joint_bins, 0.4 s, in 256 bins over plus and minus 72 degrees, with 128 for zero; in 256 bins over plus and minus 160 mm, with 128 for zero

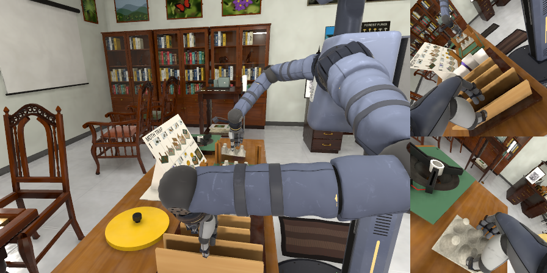R joints 83 45 -123 100 -126 84 -31, 485 -339 48, 1 0 -100, 17 -98 0, 59, tips 15 9 124, 21 86 125, 3 81 125, -12 79 122, -28 90 109. L joints -32 66 26 93 107 -83 -92, 326 485 120, 0 0 -100, -18 98 0, 19, tips 15 -30 124, 24 -64 126, 6 -64 125, -10 -40 66, -21 -39 60. Torso joints 738. Base. Camera 167 881 501, 35 -89 -30, -93 -36 -2

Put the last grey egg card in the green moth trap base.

144 137 134 147 138 145 125 120 128 128 128 128 128 128 128 128 128 128 128 128 128 128 128 128 128 127 128 128 128 128 51 128 128 128 128 128 128 128 128 128 128 128 128 128 128 128 128 128 128 128
